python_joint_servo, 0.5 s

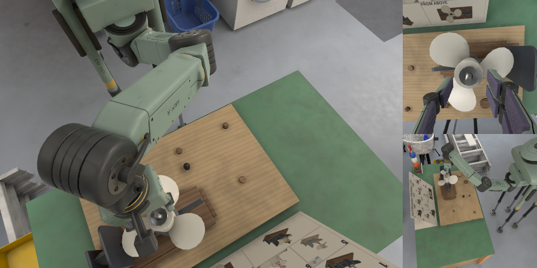R joints -19 120 73 62 73 113 -44, 769 -164 270, 10 0 -100, -11 -99 -1, 52. Torso joints 614. Base. Camera 863 -102 736, -37 20 -91, 51 86 -2
arm.servo_j([-0.331, 2.092, 1.280, 1.083, 1.283, 1.978, -0.771])
arm.gripper.move(0.052)
torso.move(0.614)
base.move(0.000, 0.000, 0.000)

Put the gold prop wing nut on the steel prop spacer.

arm.servo_j([-0.403, 2.066, 1.146, 1.345, 1.205, 2.014, -0.293])
arm.gripper.move(0.042)
torso.move(0.613)
